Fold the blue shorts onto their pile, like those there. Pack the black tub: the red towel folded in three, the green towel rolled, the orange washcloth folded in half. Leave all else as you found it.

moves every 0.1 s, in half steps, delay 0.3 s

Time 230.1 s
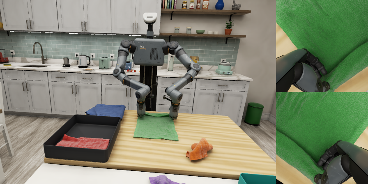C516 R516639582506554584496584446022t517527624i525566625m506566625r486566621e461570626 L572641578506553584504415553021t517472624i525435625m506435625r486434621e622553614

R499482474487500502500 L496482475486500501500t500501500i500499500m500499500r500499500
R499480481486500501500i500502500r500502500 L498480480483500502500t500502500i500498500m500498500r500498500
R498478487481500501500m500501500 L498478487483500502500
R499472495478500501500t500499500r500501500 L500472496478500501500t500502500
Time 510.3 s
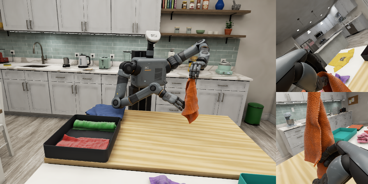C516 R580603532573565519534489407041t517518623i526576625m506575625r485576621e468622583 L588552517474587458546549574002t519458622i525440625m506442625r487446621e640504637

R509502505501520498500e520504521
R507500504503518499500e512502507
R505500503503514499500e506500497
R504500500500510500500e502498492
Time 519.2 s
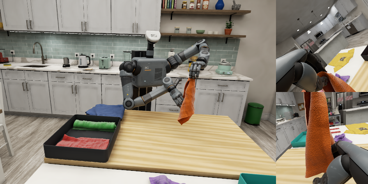C516 R588601534568569474471493405037t517520624i526573625m506573625r485573621e488620573 L588552517474587458546549574002t519458622i525440625m506442625r487446621e640504637

Rt500502500m500499500r500497500
R499500497t501507499i500497500m500498500r500498500e496494484
R499500497t500503500m500496500r500496500e496496491
Rt500503500i500496500m500495500
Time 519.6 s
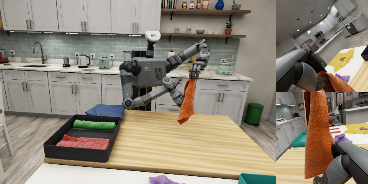C516 R588601534568569474471493405032t517523623i526571625m506572624r485570621e487618569 L588552517474587458546549574002t519458622i525440625m506442625r487446621e640504637

R498500499t499502501i500496500m500495500r500496500
R498500499i500496500m500495500
R498500496t500503500i500496500m500495500r500496500
Rt500504500i500496500m500496500
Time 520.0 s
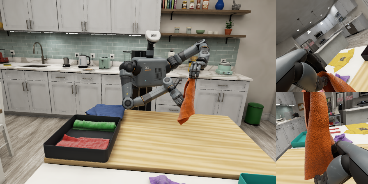C516 R588601533568569475471493405023t517527623i525567624m506567624r486565621e486618568 L588552517474587458546549574002t519458622i525440625m506442625r487446621e640504637

R499500497t500503499i500499500m500500499r500496500
Rt501507498i500498499m500499499r500496500
Rt500503500i500497500m500497500r500498500
Rt500504499m500499500r500498500
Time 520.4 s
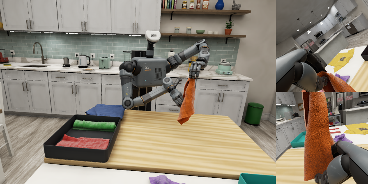C516 R588601533568569475471493405015t517531623i525562624m506562624r486561621e486618568 L588552517474587458546549574002t519458622i525440625m506442625r487446621e640504637

R498498499t501509497i500495498m500498499
Rt502516495i499491497m500496499r500497500
Rt501513496
R500500500
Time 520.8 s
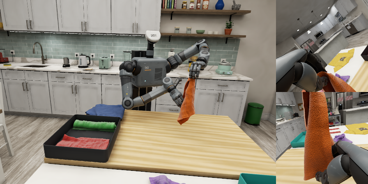C516 R588601532568569474471493405006t517538622i525559624m506560624r486558621e486618568 L588552517474587458546549574002t519458622i525440625m506442625r487446621e640504637

Rt501510496m500497499r500498500
Ri499492497
Rm500497499
Rt502510496
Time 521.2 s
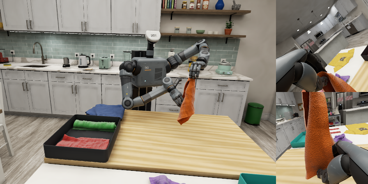C516 R588601532568569474471493405000t517542621i525558624m506557623r487555621e486618568 L588552517474587458546549574002t519458622i525440625m506442625r487446621e640504637

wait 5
R492500493500498504500 L504500498500496500500
R485502486499494509500 L511502497500492500500
R475502479500492512500 L515504497503488499500
R471502474500492512500 L518506497504484498500
R470500473499490513500 L517506494504482498500
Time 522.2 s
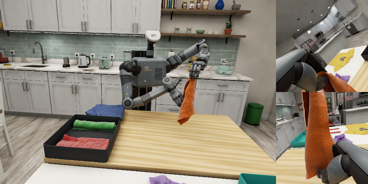C516 R587601532567570475472493404000t517542621i525558624m506557623r487554621e485618568 L588552517474587458545549574002t519458622i525440625m506442625r487446621e640504637

R471498474501490514500 L519508495504482498500
R474496473501490514500e481488477 L518510497504482498500
R477494472499492513500e480486474 L518512497504484498500
R475494471496492514500 L516512496504484498500
